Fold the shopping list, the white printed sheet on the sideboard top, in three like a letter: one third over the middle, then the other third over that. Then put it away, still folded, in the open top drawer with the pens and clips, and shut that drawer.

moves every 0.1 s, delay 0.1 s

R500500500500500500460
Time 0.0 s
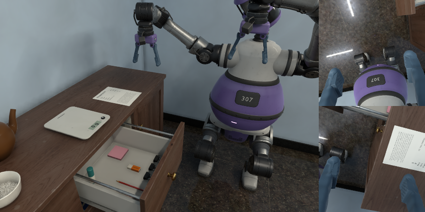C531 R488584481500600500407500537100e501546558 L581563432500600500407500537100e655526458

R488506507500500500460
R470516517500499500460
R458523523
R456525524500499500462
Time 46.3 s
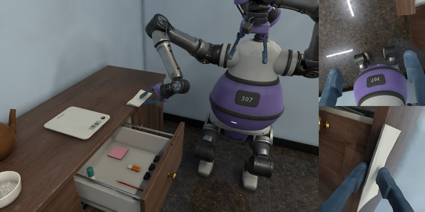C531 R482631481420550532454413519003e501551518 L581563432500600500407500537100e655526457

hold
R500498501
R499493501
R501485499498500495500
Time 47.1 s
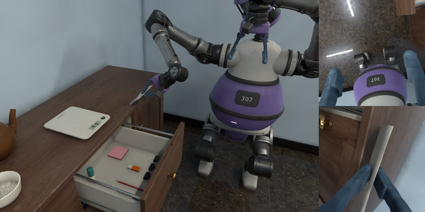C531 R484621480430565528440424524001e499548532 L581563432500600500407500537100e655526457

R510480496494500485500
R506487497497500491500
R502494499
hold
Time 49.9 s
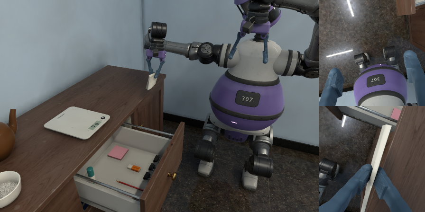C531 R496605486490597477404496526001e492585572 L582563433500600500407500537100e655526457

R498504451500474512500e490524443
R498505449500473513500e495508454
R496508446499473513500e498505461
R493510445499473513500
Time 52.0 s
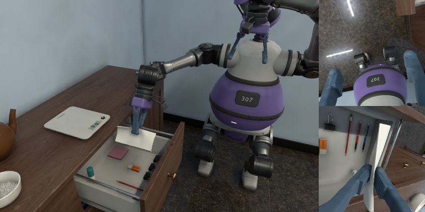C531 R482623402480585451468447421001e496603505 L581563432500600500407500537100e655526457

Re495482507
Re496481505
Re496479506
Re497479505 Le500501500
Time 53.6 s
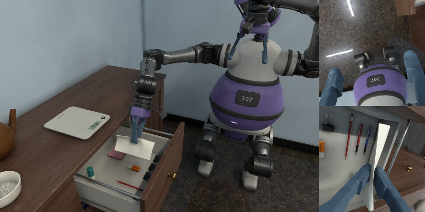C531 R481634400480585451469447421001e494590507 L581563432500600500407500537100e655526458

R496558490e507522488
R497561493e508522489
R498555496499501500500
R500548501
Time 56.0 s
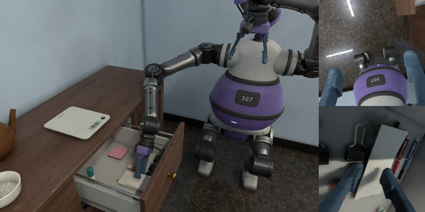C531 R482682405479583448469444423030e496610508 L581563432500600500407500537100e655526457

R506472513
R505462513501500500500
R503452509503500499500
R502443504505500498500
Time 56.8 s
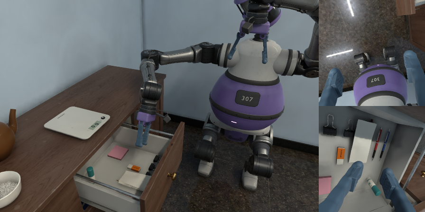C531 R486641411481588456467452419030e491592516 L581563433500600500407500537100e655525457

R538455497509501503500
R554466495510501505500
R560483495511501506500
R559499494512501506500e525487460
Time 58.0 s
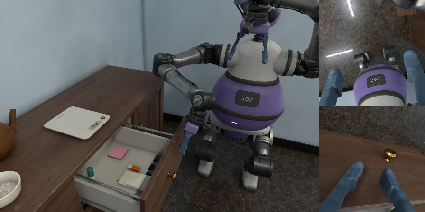C531 R526648407468593482470472409030e507589488 L581563432500600500407500537100e655526458

hold
hold
R495500502
R490500504501500501500
R487500505501500502500
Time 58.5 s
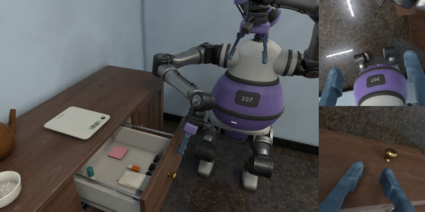C531 R525648408468593482470472409030e506589489 L581563432500600500407500537100e655526458

R486500506501500503500e496494505
R480500508502500505500e495493507
R475499510503500506500e494496508
R468499513503501508500
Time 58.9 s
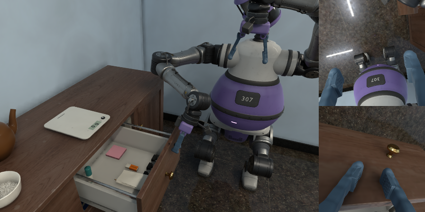C531 R519648410464592483472472408030e505587491 L581563432500600500407500537100e655526458

R462499515504501510500
R458499517505500511500
R458499517504500510500
R459499517504500510500
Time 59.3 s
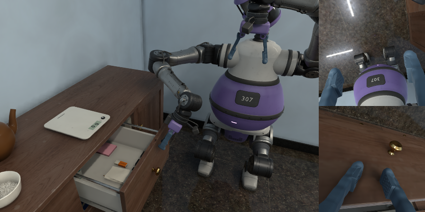C531 R505648416452587488475474407030e501587495 L581563432500600500407500537100e655526458

R459499517504500510500
R459498517504500510500e493497511
R458498517504501510500e493496513
R459498517504500509500e493497513
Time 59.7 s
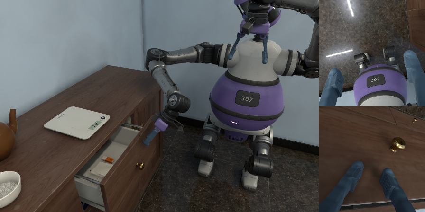C531 R488648422441580492479476405030e498586501 L581563432500600500407500537100e655526457

R460499517503500507500
R463498515502500506500
R468499513502500505500
R474499510
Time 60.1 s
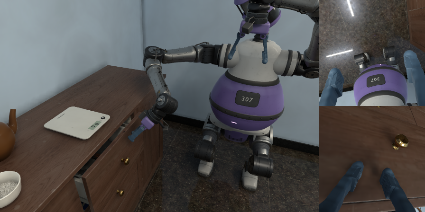C531 R472648429432574496482477404030e494586507 L581563432500600500407500537100e655526458

R479499508501501502500
R484499507
R489500505
R495500502
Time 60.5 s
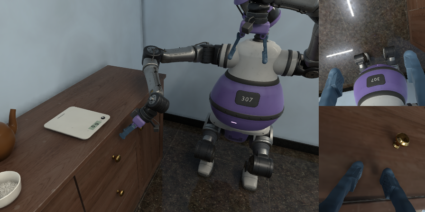C531 R463648432430571497482478404030e493587511 L581563432500600500407500537100e655526458

hold
hold
hold
hold
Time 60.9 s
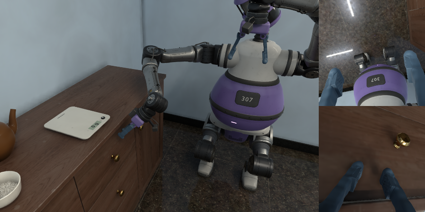C531 R462648433430572497482478404030e493587511 L581563432500600500407500537100e655526458

hold
hold
R518487492500500501530
R537472484e509485483
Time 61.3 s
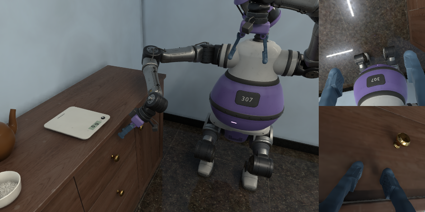C531 R463647433430571498481479404030e493587511 L581563432500600500407500537100e655526458

R541455483500499500500
R529449489
R515466494
R505488498
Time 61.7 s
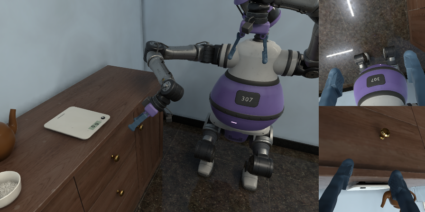C531 R478629427430571497482478404060e496579506 L581563433500600500407500537100e655526458

hold
hold
hold
hold
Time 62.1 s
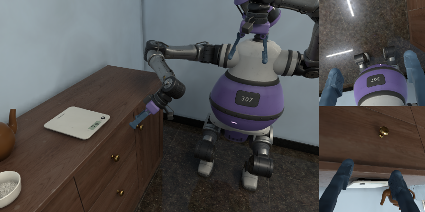C531 R478628427430571497482478404060e496578505 L581563432500600500407500537100e655526458

hold
hold
hold
hold
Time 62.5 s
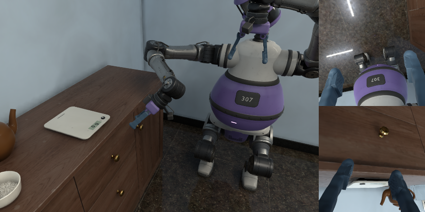C531 R478628427430571497482478404060e496578505 L581563432500600500407500537100e655526458

done
